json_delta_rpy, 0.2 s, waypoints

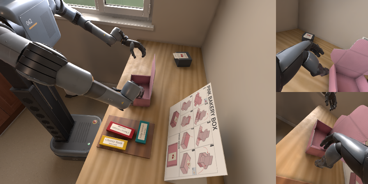R 564 -107 944, -3 2 -100, 30 95 1, 54, tips 17 11 124, 27 82 125, 6 82 125, -16 84 122. L 578 231 1022, 37 -74 -57, -89 -45 0, 55, tips 16 -11 124, 27 -83 125, 6 -83 125, -16 -83 121. Base. Camera 587 -649 1605, 0 67 -74, 100 4 3

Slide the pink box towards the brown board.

{"right": {"position": {"x": -0.9, "y": -8.5, "z": 20.8}, "rotation": {"roll": -0.3, "pitch": 1.0, "yaw": -4.0}, "grip": 0.80, "thumb": {"thumb_x": 0.0, "thumb_y": -12.0, "thumb_z": 0.0}, "index": {"index_x": 1.0, "index_y": 12.0, "index_z": 0.0}, "middle": {"middle_x": 0.0, "middle_y": 12.0, "middle_z": 0.0}, "ring": {"ring_x": -1.0, "ring_y": 15.0, "ring_z": -1.0}}, "left": {"position": {"x": 1.3, "y": -0.1, "z": -0.3}, "rotation": {"roll": 0.0, "pitch": 0.1, "yaw": 0.0}, "grip": 0.57, "thumb": {"thumb_x": 0.1, "thumb_y": 0.3, "thumb_z": 0.0}, "index": {"index_x": 0.2, "index_y": 0.2, "index_z": 0.0}, "middle": {"middle_x": 0.0, "middle_y": -0.3, "middle_z": -0.2}, "ring": {"ring_x": -0.3, "ring_y": -0.1, "ring_z": 0.0}}, "base": {"forward": 0.1, "left": 0.0, "turn_left": 0.0}}
